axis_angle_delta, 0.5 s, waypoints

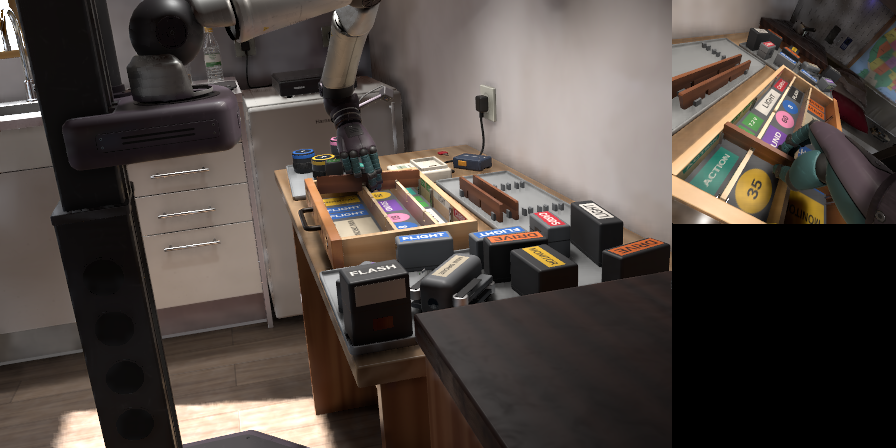R 433 203 806, 11 -6 -99, -7 -100 5, 0, tips 17 39 124, 24 54 126, 9 54 125, -11 43 56, -22 42 51. Base. Camera 68 -1181 1195, 19 93 -31, 97 -23 -10

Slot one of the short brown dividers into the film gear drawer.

position: -0.1 -0.1 -2.7; rotation: -0.14 -0.99 0.02 3.4; gripper: 0.0; thumb: 0.2 2.6 -1.2; index: -0.3 -1.2 -0.5; middle: -0.4 -1.4 -0.8; ring: 0.0 0.0 0.0; little: 0.0 0.0 0.0
base: 0.0 0.0 0.0
